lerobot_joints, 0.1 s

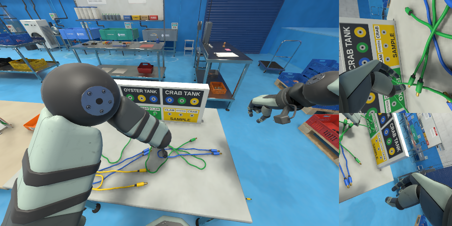R joints 160 51 51 109 67 -18 -62, 478 -275 1076, 8 -18 -98, 91 42 0, 10, tips 13 23 105, 13 56 105, 5 37 63, -8 34 55. L joints 143 -10 31 121 42 23 -17, 517 121 885, 34 54 -77, -87 50 -3, 11, tips 13 -23 104, 12 -56 105, 6 -37 62, -8 -34 56. Torso joints 628. Base. Head 7 41. Camera 137 8 1369, 74 9 -66, 12 -99 0
{"right_j1.pos": 159.9, "right_j2.pos": 51.4, "right_j3.pos": 51.5, "right_j4.pos": 108.8, "right_j5.pos": 66.8, "right_j6.pos": -17.8, "right_j7.pos": -62.4, "right_grip.pos": 13, "right_thumb_x.pos": 12.8, "right_thumb_y.pos": 23.4, "right_thumb_z.pos": 104.5, "right_index_x.pos": 12.9, "right_index_y.pos": 55.7, "right_index_z.pos": 105.1, "right_middle_x.pos": 4.9, "right_middle_y.pos": 36.5, "right_middle_z.pos": 62.7, "right_ring_x.pos": -8.4, "right_ring_y.pos": 33.8, "right_ring_z.pos": 55.3, "left_j1.pos": 143.1, "left_j2.pos": -9.7, "left_j3.pos": 30.7, "left_j4.pos": 121.5, "left_j5.pos": 42.1, "left_j6.pos": 23.1, "left_j7.pos": -16.6, "left_grip.pos": 13, "left_thumb_x.pos": 12.7, "left_thumb_y.pos": -22.9, "left_thumb_z.pos": 104.3, "left_index_x.pos": 12.5, "left_index_y.pos": -55.9, "left_index_z.pos": 104.8, "left_middle_x.pos": 5.7, "left_middle_y.pos": -36.7, "left_middle_z.pos": 62.2, "left_ring_x.pos": -8.4, "left_ring_y.pos": -33.6, "left_ring_z.pos": 55.6, "t1.pos": 628.1, "forward.pos": 0.0, "left.pos": 0.0, "turn_left.pos": 0.0, "pan.pos": 6.6, "tilt.pos": 41.4}

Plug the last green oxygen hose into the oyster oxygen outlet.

{"right_j1.pos": 159.8, "right_j2.pos": 51.4, "right_j3.pos": 51.5, "right_j4.pos": 108.8, "right_j5.pos": 66.8, "right_j6.pos": -17.8, "right_j7.pos": -62.5, "right_grip.pos": 12, "right_thumb_x.pos": 12.9, "right_thumb_y.pos": 23.4, "right_thumb_z.pos": 104.5, "right_index_x.pos": 13.2, "right_index_y.pos": 55.2, "right_index_z.pos": 105.8, "right_middle_x.pos": 4.9, "right_middle_y.pos": 36.4, "right_middle_z.pos": 62.7, "right_ring_x.pos": -8.4, "right_ring_y.pos": 33.8, "right_ring_z.pos": 55.7, "left_j1.pos": 142.4, "left_j2.pos": -10.4, "left_j3.pos": 30.5, "left_j4.pos": 121.2, "left_j5.pos": 42.5, "left_j6.pos": 23.8, "left_j7.pos": -15.8, "left_grip.pos": 16, "left_thumb_x.pos": 12.7, "left_thumb_y.pos": -20.9, "left_thumb_z.pos": 104.3, "left_index_x.pos": 12.5, "left_index_y.pos": -57.9, "left_index_z.pos": 104.8, "left_middle_x.pos": 5.7, "left_middle_y.pos": -36.7, "left_middle_z.pos": 62.3, "left_ring_x.pos": -8.4, "left_ring_y.pos": -33.6, "left_ring_z.pos": 55.7, "t1.pos": 628.0, "forward.pos": 0.0, "left.pos": 0.1, "turn_left.pos": 0.0, "pan.pos": 6.6, "tilt.pos": 41.4}
